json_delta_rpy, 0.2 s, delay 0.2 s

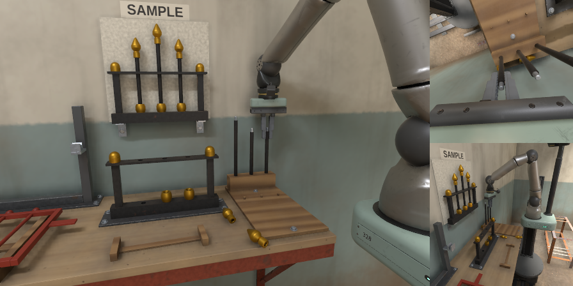R 210 -384 177, 0 0 -100, 97 -24 0, 11. Base. Camera 550 364 312, -21 -96 -19, -98 21 -1

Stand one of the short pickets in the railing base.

{"arm": {"position": {"x": 1.7, "y": 1.2, "z": 35.6}, "rotation": {"roll": 0.0, "pitch": 0.0, "yaw": 0.5}, "grip": 0.00}}
